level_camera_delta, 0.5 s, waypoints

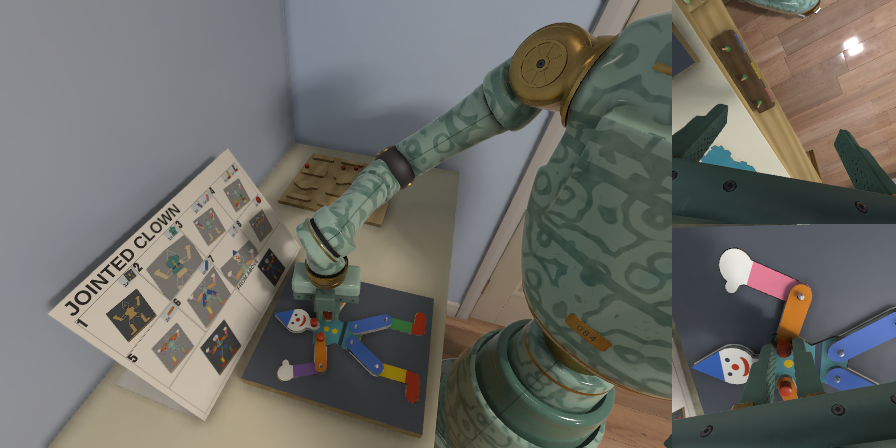R -11 560 342, 0 100 1, 100 0 -7, 19. L 215 426 3, 0 100 0, 53 0 -85, 110. Base. Camera 603, 1 69 72, 100 -1 0

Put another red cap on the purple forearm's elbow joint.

R500489501500499501500 L501500500 B500500500
